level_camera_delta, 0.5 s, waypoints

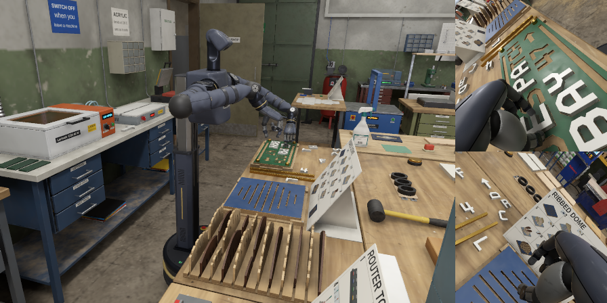R 205 381 1358, 0 100 0, 100 0 1, 19, tips 15 23 125, 15 71 125, 6 44 74, -10 40 66, -21 39 59. L 388 613 1964, -2 100 -3, 27 4 96, 15, tips 15 -25 125, 15 -65 126, 7 -45 63, -10 -42 56, -22 -42 51. Base. Camera 653, 1 32 95, 100 -2 0

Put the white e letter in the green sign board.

R500500500500500500501t500499499i500500500m500500500r500500500l500500500 L500488500500500500512t500509500i500489500m500500502r500501502l501500500 B500500500
